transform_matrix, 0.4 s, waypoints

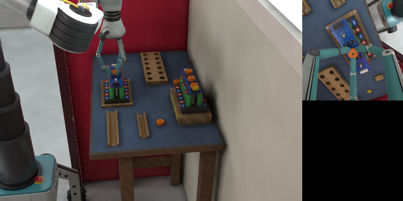R 435 -32 98, -1 0 -100, -52 85 1, 18, tips 0 -13 198, 13 6 199, -15 11 198. Camera 410 -1320 804, 10 83 -55, 99 -12 -1
matrix: -0.853 -0.522 -0.007 0.435 -0.522 0.853 0.003 -0.032 0.004 0.006 -1.000 0.098; gripper: 0.018; thumb: 0.000 -0.013 0.198; index: 0.013 0.006 0.199; middle: -0.015 0.011 0.198

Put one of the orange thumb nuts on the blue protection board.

matrix: -0.909 0.417 0.001 0.439 0.417 0.909 0.002 -0.031 0.000 0.002 -1.000 0.098; gripper: 0.002; thumb: 0.000 -0.005 0.196; index: -0.007 0.002 0.193; middle: -0.003 -0.002 0.193
